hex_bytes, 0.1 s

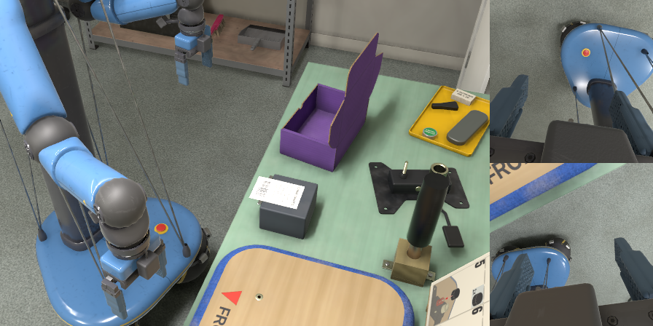R -187 857 597, 0 100 0, -56 0 -83, 94. L -135 882 1321, 0 100 0, -56 0 -83, 94. Base. Camera 1049, 0 68 73, 100 0 0

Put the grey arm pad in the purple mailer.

8008008008008008000008008008008008008000008A79277EB
